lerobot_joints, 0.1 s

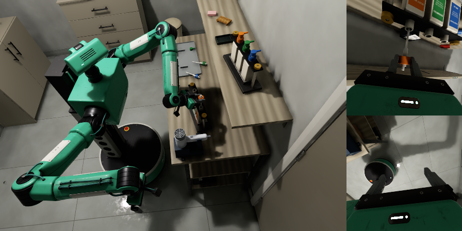R joints 18 116 -7 105 117 -95 10, 403 -565 331, 0 0 -100, 0 -100 0, 110. L joints 121 1 -117 101 -110 98 129, 617 13 255, 71 50 -50, -58 82 1, 32. Torso joints 529. Base. Camera 650 -773 1250, -15 55 -82, 99 11 -10
{"right_j1.pos": 18.2, "right_j2.pos": 116.2, "right_j3.pos": -7.4, "right_j4.pos": 104.9, "right_j5.pos": 117.3, "right_j6.pos": -94.8, "right_j7.pos": 10.1, "right_grip.pos": 100, "left_j1.pos": 121.2, "left_j2.pos": 0.7, "left_j3.pos": -117.5, "left_j4.pos": 100.5, "left_j5.pos": -109.7, "left_j6.pos": 98.1, "left_j7.pos": 129.3, "left_grip.pos": 29, "t1.pos": 528.6, "forward.pos": 0.0, "left.pos": 0.0, "turn_left.pos": 0.0}

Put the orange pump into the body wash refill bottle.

{"right_j1.pos": 18.2, "right_j2.pos": 116.3, "right_j3.pos": -7.4, "right_j4.pos": 104.8, "right_j5.pos": 117.3, "right_j6.pos": -94.9, "right_j7.pos": 10.1, "right_grip.pos": 100, "left_j1.pos": 119.7, "left_j2.pos": -0.3, "left_j3.pos": -119.4, "left_j4.pos": 100.9, "left_j5.pos": -110.6, "left_j6.pos": 97.1, "left_j7.pos": 131.7, "left_grip.pos": 23, "t1.pos": 527.9, "forward.pos": 0.0, "left.pos": 0.2, "turn_left.pos": 0.0}
